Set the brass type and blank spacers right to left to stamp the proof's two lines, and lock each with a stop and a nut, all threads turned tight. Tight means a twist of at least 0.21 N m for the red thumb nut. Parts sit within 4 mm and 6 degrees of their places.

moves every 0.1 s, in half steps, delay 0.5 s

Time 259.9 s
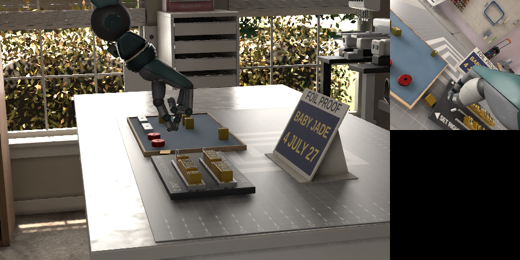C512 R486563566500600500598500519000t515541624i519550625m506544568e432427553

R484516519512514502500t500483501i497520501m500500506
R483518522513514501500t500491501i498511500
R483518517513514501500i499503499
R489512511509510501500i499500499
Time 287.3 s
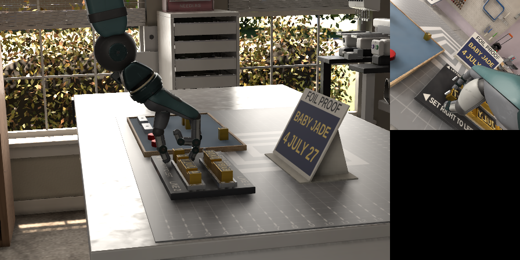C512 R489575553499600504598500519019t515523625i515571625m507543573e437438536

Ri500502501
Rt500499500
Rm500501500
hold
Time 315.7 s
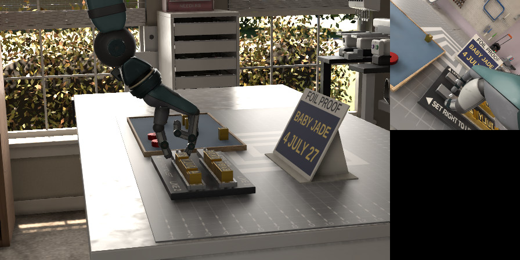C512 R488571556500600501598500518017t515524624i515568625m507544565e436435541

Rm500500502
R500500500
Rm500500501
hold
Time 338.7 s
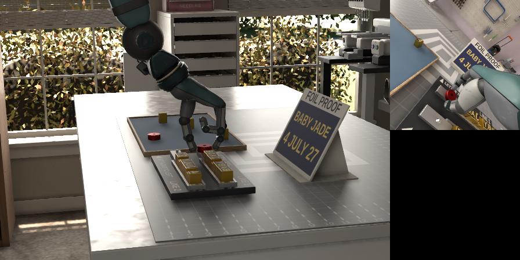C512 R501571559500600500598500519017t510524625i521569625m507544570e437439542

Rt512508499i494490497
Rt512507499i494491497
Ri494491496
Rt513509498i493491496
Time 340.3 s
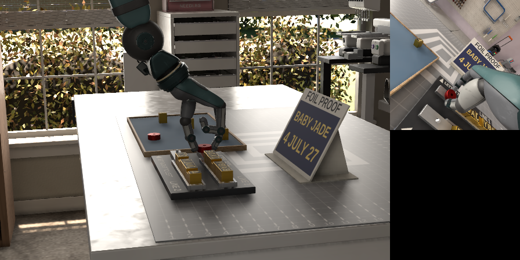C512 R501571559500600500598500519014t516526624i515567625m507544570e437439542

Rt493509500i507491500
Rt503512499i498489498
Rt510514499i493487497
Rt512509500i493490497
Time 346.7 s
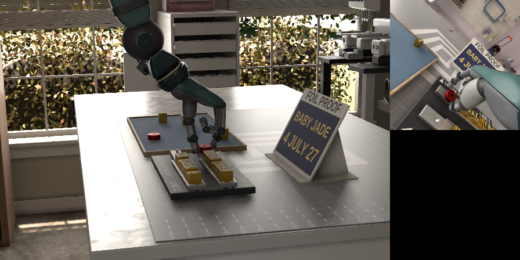C512 R501571559500600500598500519006t498532625i532562625m507544570e437439542

Rt513508498i493491496
Rt513509497i493491495
Rt513511496i493490495
Rt513512496i493489496
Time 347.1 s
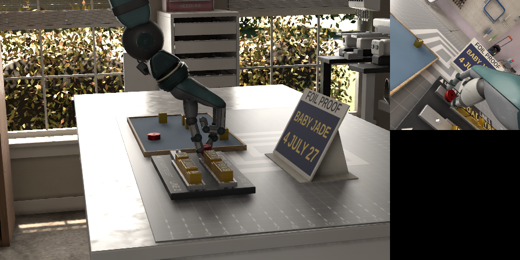C512 R501571559500600500598500519001t501535624i529559625m507544570e437439542

Rt512513496i494488496
Rt511515495
Ri499487496
Rt503498499i499503500
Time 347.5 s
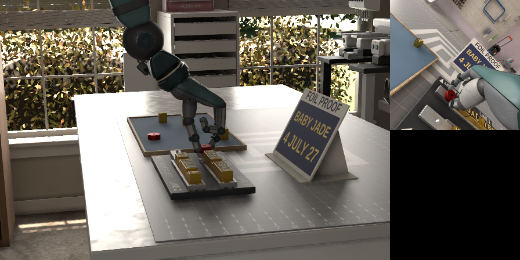C512 R501571559500600500598500519008t507530624i523563625m507544570e437439542

Rt501495500i499506500
Rt499496500i500505500
Rt493498500i506502500
Rt486502500i512498500
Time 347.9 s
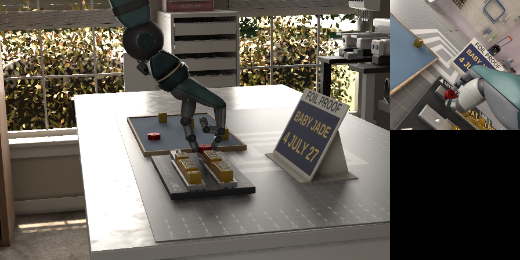C512 R501571559500600500598500519011t516528624i515565625m507544570e437439542

Rt483507500i515493500
Rt488509500i512492500
Rt498510500i504491499
Rt507513499i496488497
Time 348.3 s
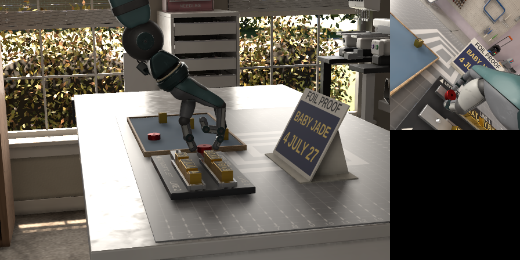C512 R501571559500600500598500519018t514524624i516570625m507544570e437439542

Rt511514498i492486496
Rt512508499i494490497
Ri494491497
Rt512508498i493491496
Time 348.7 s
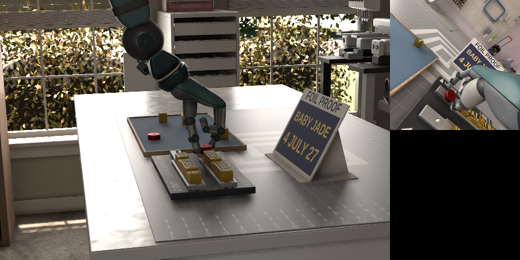C512 R501571559500600500598500519006t498532625i532561625m507544570e437439542

Rt513509498i493491496
Rt513510497i493491496
Rt513511496i493490495
Rt513513495i494489495
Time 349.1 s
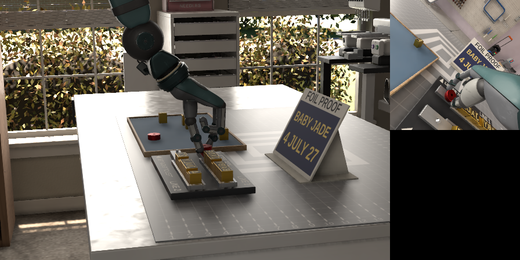C512 R501571559500600500598500519003t503533625i528559625m507544570e437439542

Ri495488495
Rt509515495i498487496
Rt503499500i497502500
Rt502496500i499505501
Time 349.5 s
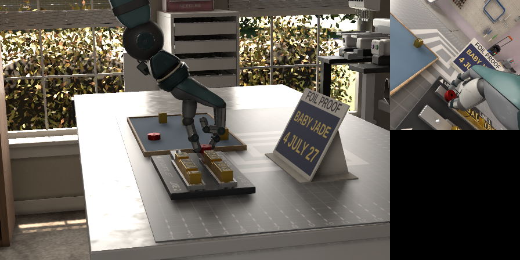C512 R501571559500600500598500519009t508530625i522563625m507544570e437439542

Rt501496500i499505500
Rt496497500i503503500
Rt489501500i510500500
Rt484505500i515495500
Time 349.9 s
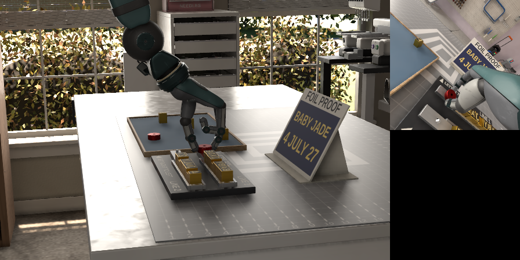C512 R501571559500600500598500519013t515527624i515566625m507544570e437439542

Rt485508500i514492500
Rt493509499i507491499
Rt503512499i498489498
Rt510514498i493487496
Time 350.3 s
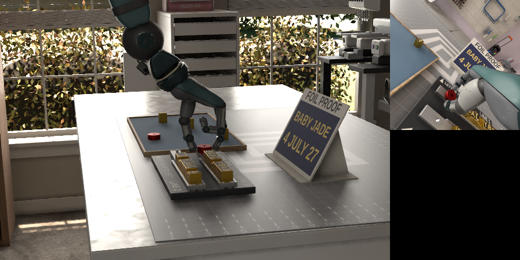C512 R501571559500600500598500519017t509525625i522569625m507544570e437439542

Rt513509500i493490497
hold
Rt512507499i494491497
Rt512509498i494490496
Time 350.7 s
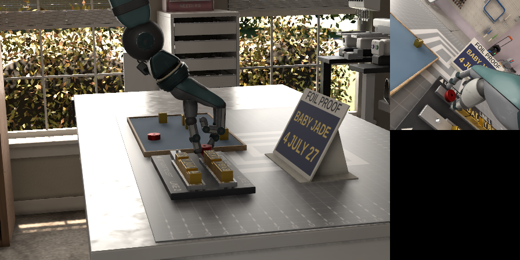C512 R501571559500600500598500519003t499534624i531559624m507544570e437439542

Rt512509497i493490496
Rt513511496i493490495
Rt513512495i493489495
Rt512513495i494488495
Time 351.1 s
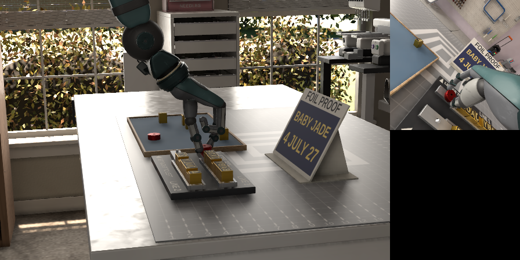C512 R501571559500600500598500519004t504533625i527561625m507544570e437439542

Rt511515496i497487496
Rt504500500i497501500
Rt502498500i499504500
Rt502496500i499505500
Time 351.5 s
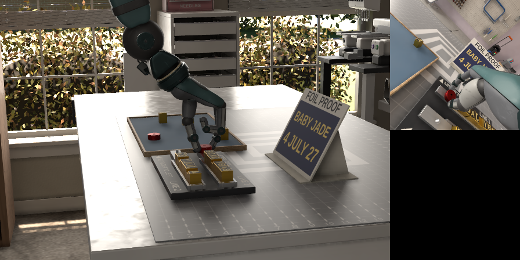C512 R501571559500600500598500519010t509529625i520564625m507544570e437439542

R500500500t499497500i501504500
Rt492499500i507501500
Rt485503500i514497500
Rt483507500i515493500
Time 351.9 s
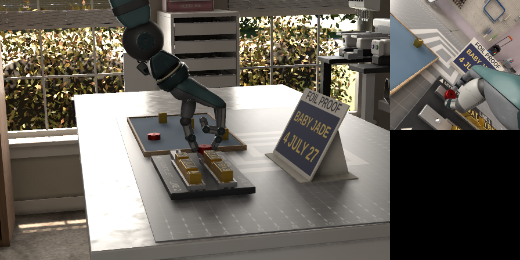C512 R501571559500600500598500519014t516526625i515567625m507544570e437439542

Rt489509500i510492500
Rt499511499i501490499
Rt509514498i495487497
Rt512514498i493486496
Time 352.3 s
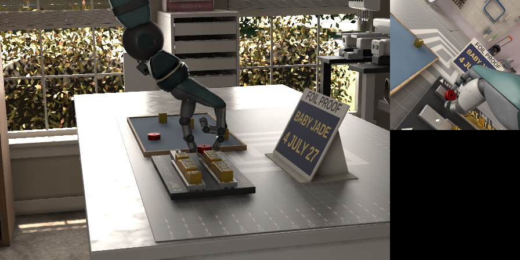C512 R501571559500600500598500519017t508525625i522569625m507544570e437439542

Rt512507500i494490497
Rt512507499
Rt513507498i493491496
Rt513509497i493491495
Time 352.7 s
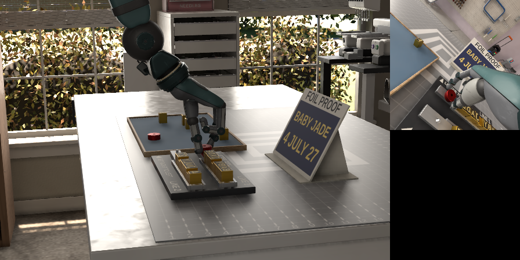C512 R501572559500600500598500519000t500536624i530559625m507544570e437439542

Rt513510497i492490495
Rt513511496i493490495
Rt513513496i494488496
Ri496487496
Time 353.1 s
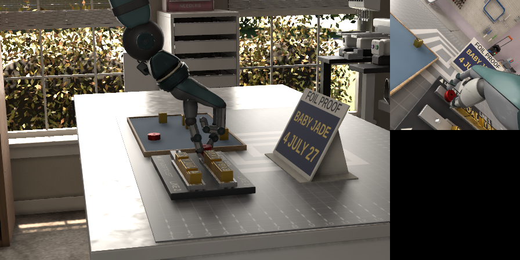C512 R501571559500600500598500519004t503533625i528560625m507544570e437439542

Rt510515495i498487496
Rt504498500i498502500
Rt502495500i498505500
Ri499505500
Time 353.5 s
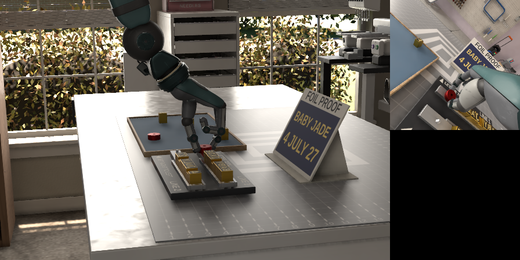C512 R501572559500600500598500519011t511529625i518565625m507544570e437439542

Rt495498500i504503500
Rt488501500i512499500
Rt484506500i516494500
Rt486508499i513492499
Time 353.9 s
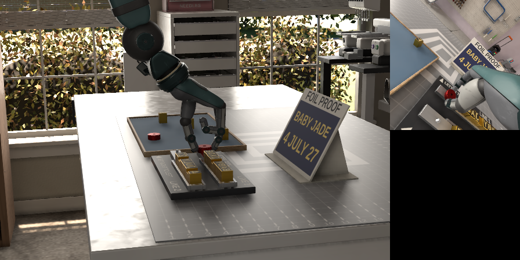C512 R501572559500600500598500519014t516526625i515567625m507544570e437439542

Rt495510499i505491499
Rt505512499i497489498
Rt510514499i492486497
Rt512508500i493490497
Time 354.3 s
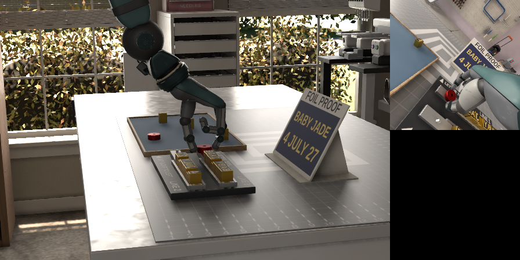C512 R501571559500600500598500519015t505526625i526568625m507544570e437439542

hold
Rt512508498i494491496
Rt512509498i493491496
Rt513510497
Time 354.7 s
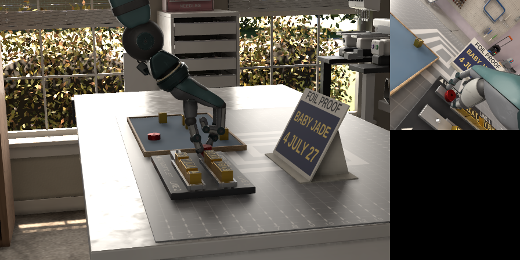C512 R501571559500600500598500519001t501535624i530559625m507544570e437439542

Rt513511496i493489495
Rt513513495i494489495
Ri495488495
Rt509515495i497487496
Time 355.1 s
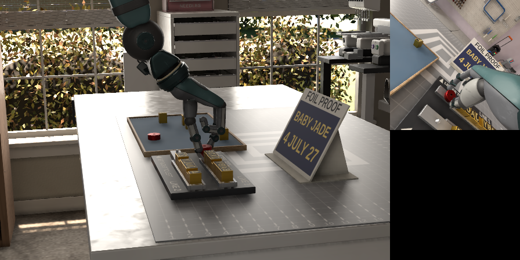C512 R501571559500600500598500519006t505531625i525562625m507544570e437439542

Rt504499500i497501500
Rt502497500i498504500
Rt502495500i499505500
R500500500t498497500i502504500
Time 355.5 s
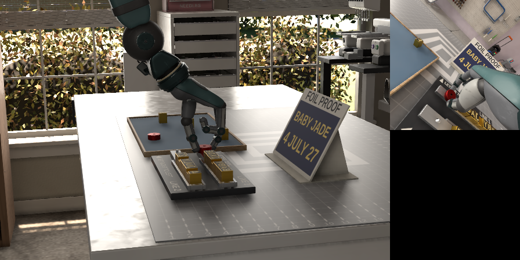C512 R501572559500600500598500519011t513529625i518565625m507544570e437439542

Rt491499500i509501500
Rt484504500i514496500
Rt484508500i515492500
Rt491509500i509491500
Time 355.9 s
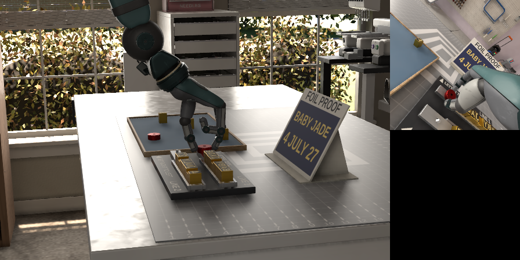C512 R501571559500600500598500519016t516525625i515568625m507544570e437439542

Rt501512499i500489498
Rt509514498i493487496
Rt511513498i492487496
Rt512507499i494491497
